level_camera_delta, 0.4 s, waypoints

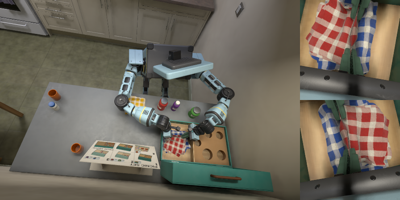R 299 1060 226, 46 86 -22, -9 -20 -98, 3. L 395 1059 221, -50 86 -14, 8 20 98, 3. Base. Camera 1111, 12 90 43, 99 -13 0

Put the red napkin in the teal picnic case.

R500497507504500500521 L500497507504500500522 B500500500
